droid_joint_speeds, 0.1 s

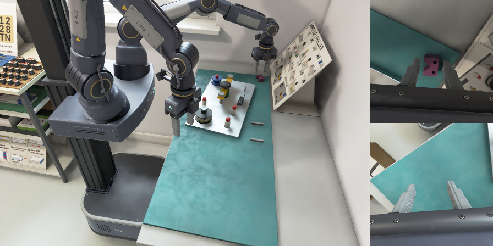R joints -53 22 -66 120 1 46 18, 362 -254 190, 0 0 -100, 48 88 0, 57. L joints 19 69 10 36 -30 71 -80, 654 379 53, 0 0 -100, 95 30 0, 41. Torso joints 530. Base. Camera 461 -833 714, -12 74 -66, 99 16 0

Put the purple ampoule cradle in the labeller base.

[0.00, 0.00, 0.00, 0.00, 0.00, 0.00, 0.00, 0.48, 0.01, 0.08, -0.01, -0.03, -0.01, -0.06, 0.00, 0.63, -0.001, 0.000, 0.000, 0.00]
